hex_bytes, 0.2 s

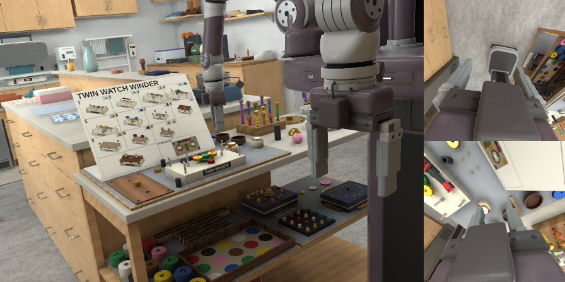R -9 296 1288, 0 100 -1, -20 1 98, 49. L 171 205 498, 0 100 0, -60 0 80, 94. Base. Camera 401, -3 26 96, 99 10 0

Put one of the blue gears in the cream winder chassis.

73EA118317FF8109797A2800800800800800800000800800800
